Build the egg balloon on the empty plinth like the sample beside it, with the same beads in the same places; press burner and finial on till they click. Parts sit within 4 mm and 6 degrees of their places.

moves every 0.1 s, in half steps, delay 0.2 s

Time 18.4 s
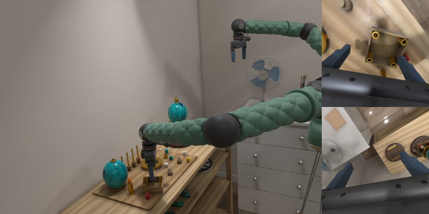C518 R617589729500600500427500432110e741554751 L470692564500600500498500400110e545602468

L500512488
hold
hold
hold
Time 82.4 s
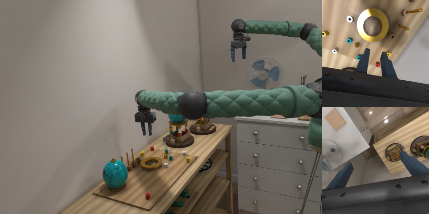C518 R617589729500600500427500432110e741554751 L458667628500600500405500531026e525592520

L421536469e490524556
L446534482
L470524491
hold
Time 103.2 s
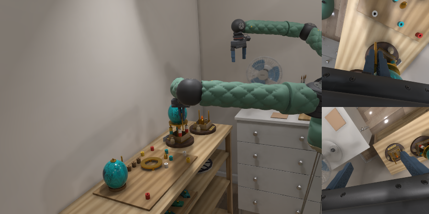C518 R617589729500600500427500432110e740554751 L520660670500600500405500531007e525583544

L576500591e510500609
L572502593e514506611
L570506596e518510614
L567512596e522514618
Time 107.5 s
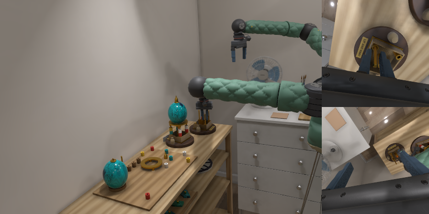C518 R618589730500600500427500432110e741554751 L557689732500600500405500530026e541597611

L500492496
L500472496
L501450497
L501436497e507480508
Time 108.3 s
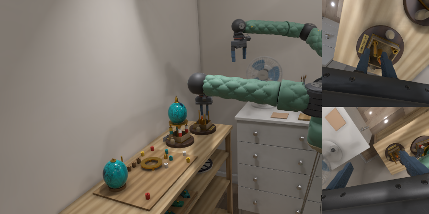C518 R618589730500600500427500432110e741554751 L557677731500600500405500530026e540589607

L461456405e469482423
L453458396500496500500e468482415
L453460398e471488415
L445464398499496498500e473494410
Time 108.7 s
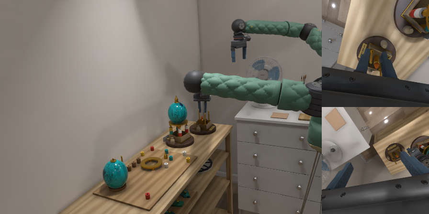C518 R617589729500600500427500432110e741554751 L549667713500600500404500529026e533584589

L443470401e477498414
L437474400498496501500e480504415
L436474401498496501500e484504417
L432480403e488506420
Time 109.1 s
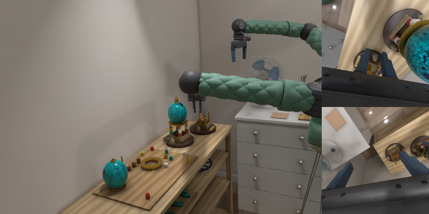C518 R618589729500600500427500432110e741554751 L539662695500600500404500527026e527581567

L430482406500496500500e490508421
L429484409e493510426
L428488412500498500500e496510431
L424492412500496500500
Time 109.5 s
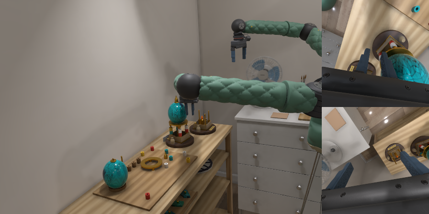C518 R617589729500600500427500432110e741554751 L523658673500600500403500524026e525581547

L423492415
L418496415498496501500e500520443
L418498418e502514451
L417500420498496501500e503514460
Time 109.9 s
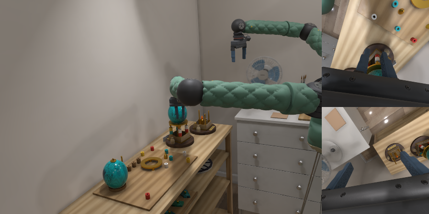C518 R617589729500600500427500432110e740554751 L508657657500600501403500523026e525584530

L415504421500496500500e503516464
L414508424500496500500e502516471
L414508429e502516478
L412510428498496501500e500520484
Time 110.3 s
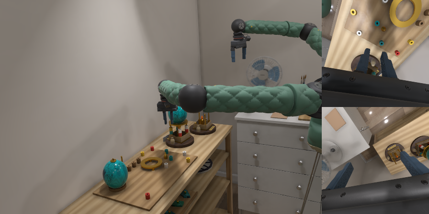C518 R617589729500600500427500432110e741554751 L488658639501600500402500520026e526587518

L411514431e500520491
L410516433501496502500e497518499
L408518434e497516504
L409520436499496503500e494516515
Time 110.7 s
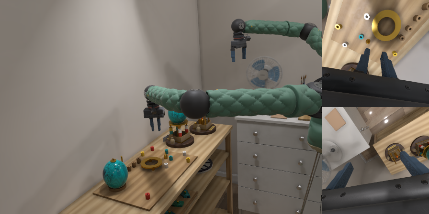C518 R617589729500600500427500432110e741554751 L472661626501600500402501518026e527590512

L407524435498496501500e494516522
L407526440e491518533
L406528442501498502500e487520542
L405532445
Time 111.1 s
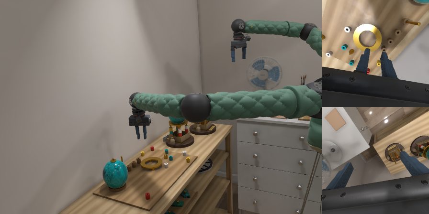C518 R617589729500600500427500432110e741554751 L452667613501600500401501515026e527593512

L411532451499498503500
L432530465
L451524474
L477512488
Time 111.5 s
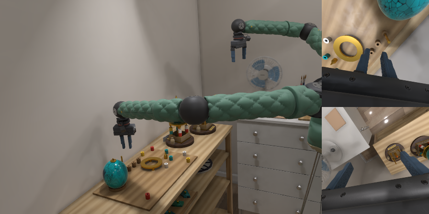C518 R617589729500600500427500432110e741554751 L433674603500600500401500514026e525597518

hold
hold
hold
hold
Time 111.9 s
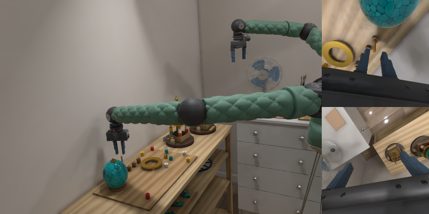C518 R617589729500600500427500432110e741554751 L428677600500600500401500514026e525598519

L503496501
L504496503
L504494503
hold
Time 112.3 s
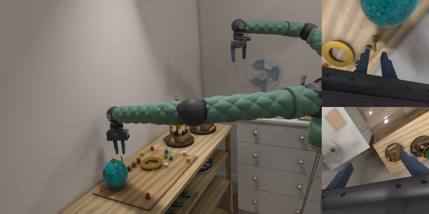C518 R617589729500600500427500432110e741554751 L428677600500600500401500514026e525598519

hold
L504494500
hold
L504502500
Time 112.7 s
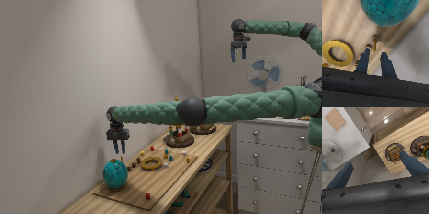C518 R617589729500600500427500432110e741554751 L428677601500600500401500514026e525598520

L506514499502500499500
L506528499e494516531
L505538497e493518533
L504544500
L503546498
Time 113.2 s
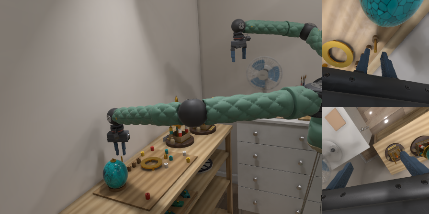C518 R617589729500600500427500432110e741554751 L428681601500600501401500514026e525600520

L503538498
L503526498
L504514500
hold
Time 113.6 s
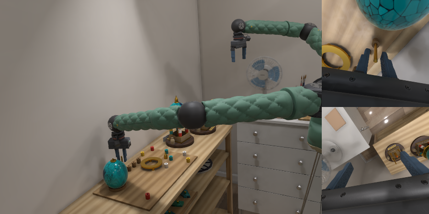C518 R617589729500600500427500432110e741554751 L428691600500600500401500514026e524604521

hold
hold
hold
hold
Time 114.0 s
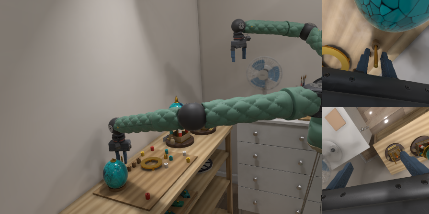C518 R617589729500600500427500432110e741554751 L428692601500600501401500514026e524604521

L503494498
hold
L503494498
hold
hold
L503496498500500500474
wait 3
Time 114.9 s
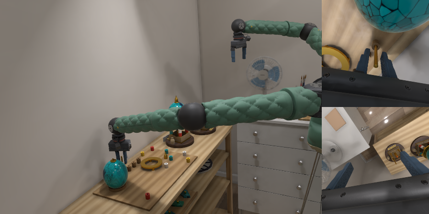C518 R617589729500600500427500432110e741554751 L429692600500600501401500514026e524604521

hold
hold
L504482500
L504460500
L507444501e497486520
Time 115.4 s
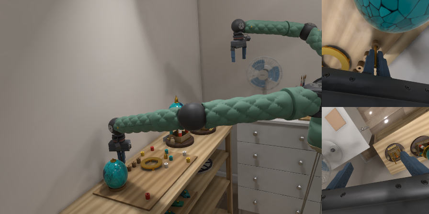C518 R617589729500600500427500432110e741554751 L428692600500600501401500514007e524604521

L515444503e497486515
L538454511e501486502
L569458521e502488487
L592460529e504484479
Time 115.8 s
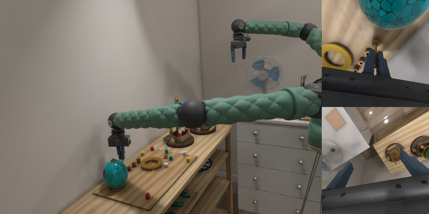C518 R617589729500600500427500432110e741554751 L430683601500600501401500514007e525599517

L605460536e504488479
L607460544e503486489
L610464549e501490497
L606466551e498490508
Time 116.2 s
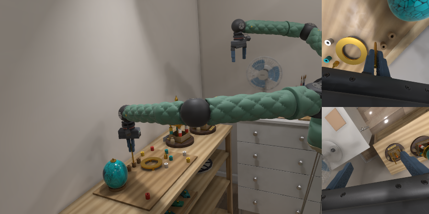C518 R617589729500600500427500432110e741555751 L451675608500600501401500514007e528595508

L608466554e496492514
L607468557e496486521
L603472557
L601472563
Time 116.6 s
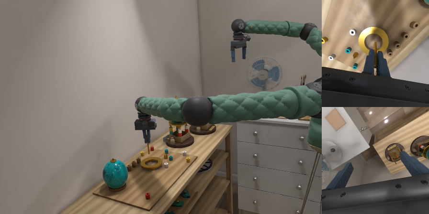C518 R617589729500600500427500432110e741554751 L469669618500600500401500514007e529592506

L599474566499498498500
L599476571e488482557
L594478574500500500500e488480564
L592478579e487484571
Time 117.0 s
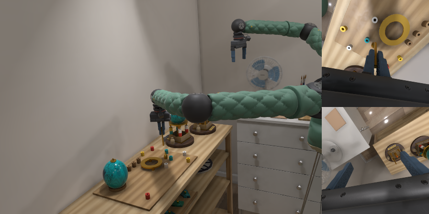C518 R617589729500600500427500432110e741554751 L492665632500600500401500513007e527590512

L590482580e487486580
L588484584e489482591
L583486587
L579488593
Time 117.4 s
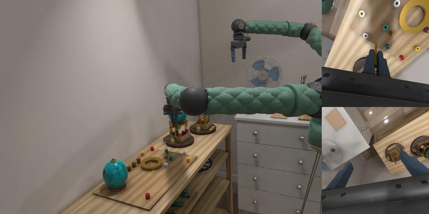C518 R617589729500600500427500432110e740554751 L507662647500600500401500514007e526586524

L573492594e495492610
L569494599e499490617
L563496597500500500500e502496615
L559500602e506500622
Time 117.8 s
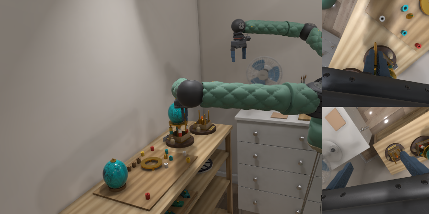C518 R617589729500600500427500432110e740554751 L524660669500600500401500514007e525582543

L555502607e512504628
L547504609e516510628
L542508609e522514630
L537512612e527518631
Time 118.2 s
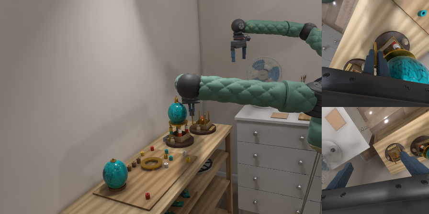C518 R617589729500600500427500432110e740554751 L535661690500600500401501514007e527582566

L530516611e533522628
L522520614
L514522611
L508526610
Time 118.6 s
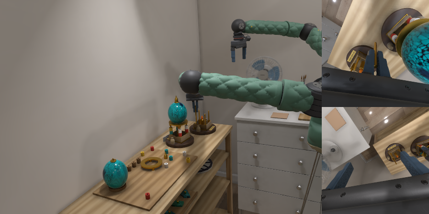C518 R617589729500600500427500432110e740554751 L541665711501600499401501514007e533584589

L500532607e555546623
L496536591e554546610
L493534566
L493524536
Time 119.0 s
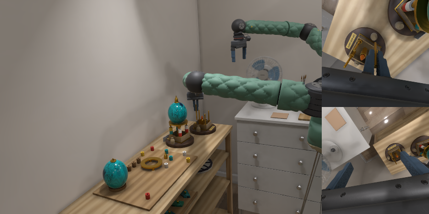C518 R618589730500600500427500432110e741554751 L542672736501600499401501514007e542591611

L494510510
hold
hold
hold
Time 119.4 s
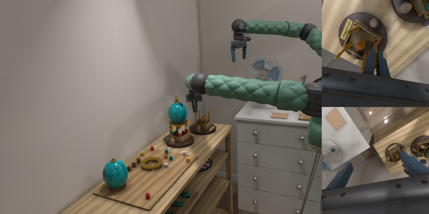C518 R617589729500600500427500432110e740554751 L541676741500600500401500514007e544594616

hold
L499498498
L496500497
hold
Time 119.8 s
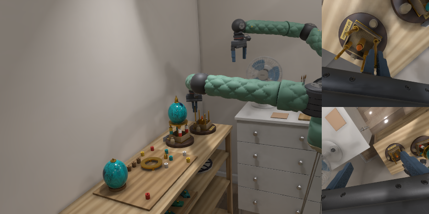C518 R618589730500600500427500432110e741554751 L541676741500600500401500514007e544594616

hold
hold
hold
L502502495
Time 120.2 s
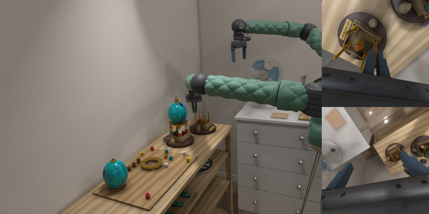C518 R618589730500600500427500432110e741554751 L541676741500600500401500514007e544594616

L502510495
L500516496
L500518496
L500524496
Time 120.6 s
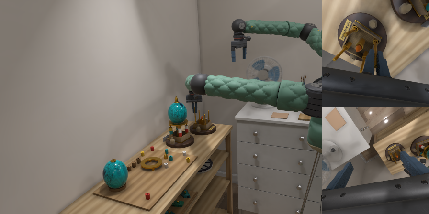C518 R618589730500600500427500432110e741554751 L541678741500600500401500514007e544595616

L500530496
L501534497e514534524
L501532497e515530526
L501522497
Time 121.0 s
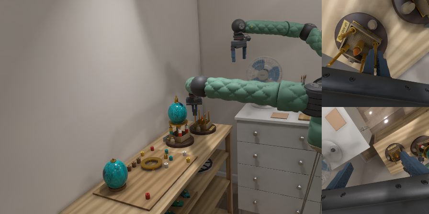C518 R618589730500600500427500432110e741554751 L541684741500600500401500514007e544599616

L501514497
L501502497
hold
hold
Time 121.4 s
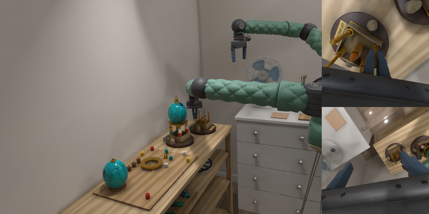C518 R618589730500600500427500432110e741554751 L541689741500600500401500514007e545600617

hold
hold
L500496496
hold
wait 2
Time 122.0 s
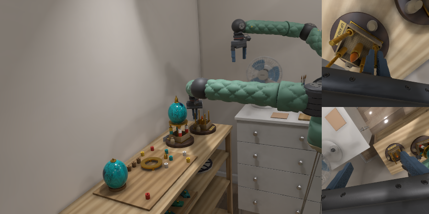C518 R618589730500600500427500432110e741554751 L541689741500600500401500514007e544600617

L500496496500500500529
hold
hold
L501496497
L501484497
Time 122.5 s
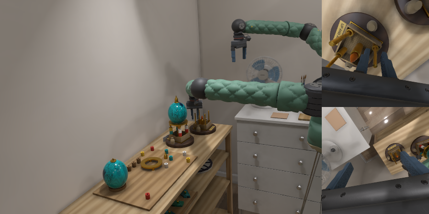C518 R618589730500600500427500432110e741554751 L541689741500600500401500514036e544600617

L501462497
L502438495
L502422492e508472510
L506420474
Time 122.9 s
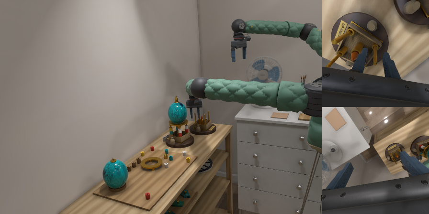C518 R618589730500600500427500432110e741554751 L541684741500600500401500514036e544598616

L512430443
L515444412
L514454394e462474420
L510468387e465476416
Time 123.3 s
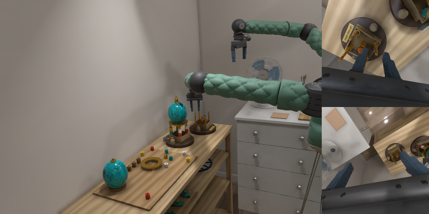C518 R618589730500600500427500432110e740554751 L543669731500600500401500514036e539588605

L507476384
L502486384
L495492384
L486500384e474504409
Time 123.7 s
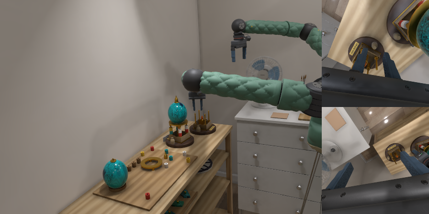C518 R618589729500600500427500432110e741554751 L545664711500600500401500514036e531582584

L476508387e479506413
L466512393e482514414
L455520395e484524413
L444528403e488526420
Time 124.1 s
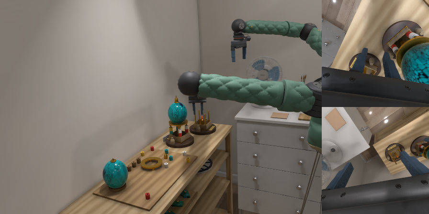C518 R617589729500600500427500432110e741554751 L540665686500600500401500514036e526582562

L434534415e491530434
L427540426498500501500e493532447
L418542436e495534457
L416544448e496530477
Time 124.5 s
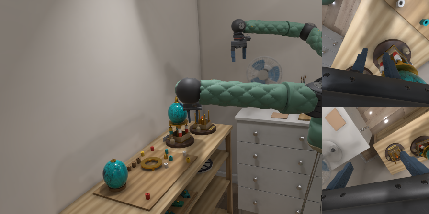C518 R617589729500600500427500432110e740554751 L526672668500600500401500514036e524587544

L411548456e497532486
L412550465e496536497
L409552473e496534514
L409554480
